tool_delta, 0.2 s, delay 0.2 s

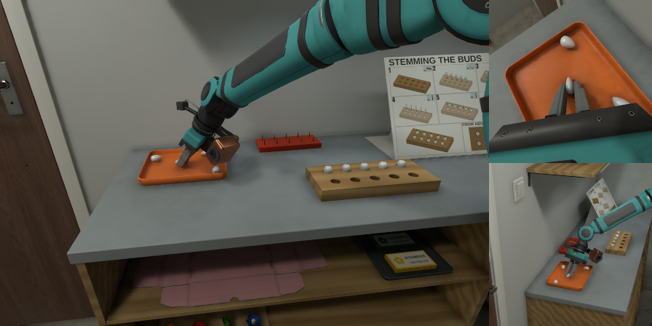R -185 344 745, -55 82 15, 27 0 96, 15. Camera 1155, -1 43 90, 100 3 0

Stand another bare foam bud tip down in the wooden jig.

R504500475501498498498
